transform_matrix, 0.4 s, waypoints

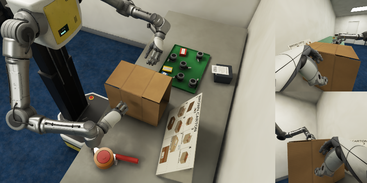R 485 -179 994, -25 79 -56, 61 57 54, 56, tips 13 15 134, 25 87 135, 7 88 135, -11 90 131. L 510 183 1047, -35 -55 -76, -63 73 -24, 58, tips 13 -14 134, 25 -88 136, 7 -88 135, -11 -90 131. Base. Camera 871 -700 1992, -26 54 -80, 90 43 -1
right matrix: -0.750 0.614 -0.248 0.485 0.208 0.575 0.792 -0.179 0.628 0.542 -0.559 0.994; gripper: 0.056; thumb: 0.013 0.015 0.134; index: 0.025 0.087 0.135; middle: 0.007 0.088 0.135; ring: -0.011 0.090 0.131
left matrix: -0.689 -0.634 -0.352 0.510 -0.393 0.734 -0.554 0.183 0.609 -0.243 -0.755 1.047; gripper: 0.058; thumb: 0.013 -0.014 0.134; index: 0.025 -0.088 0.136; middle: 0.007 -0.088 0.135; ring: -0.011 -0.090 0.131
base: 0.000 0.000 0.000

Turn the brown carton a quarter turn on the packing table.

right matrix: -0.562 0.802 -0.204 0.483 0.149 0.341 0.928 -0.180 0.814 0.491 -0.310 1.047; gripper: 0.059; thumb: 0.013 0.013 0.134; index: 0.025 0.089 0.135; middle: 0.007 0.089 0.135
left matrix: -0.500 -0.820 -0.278 0.519 -0.329 0.477 -0.815 0.176 0.801 -0.316 -0.508 1.019; gripper: 0.059; thumb: 0.012 -0.014 0.134; ring: -0.011 -0.089 0.131
